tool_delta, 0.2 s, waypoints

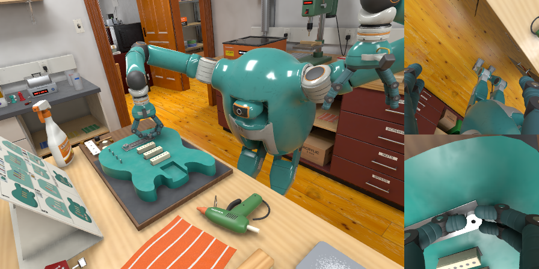R -265 466 881, 0 100 0, 94 0 33, 11, tips 0 -14 129, 12 12 130, -12 16 132. L 361 263 571, 0 100 0, -99 0 13, 126, tips 0 75 145, 12 -74 147, -12 -74 147. Base. Camera 1397, -5 48 88, 99 11 0

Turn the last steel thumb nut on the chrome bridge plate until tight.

R499499500500499557489t500503499i500499499m500492496 L501500500 B500500500
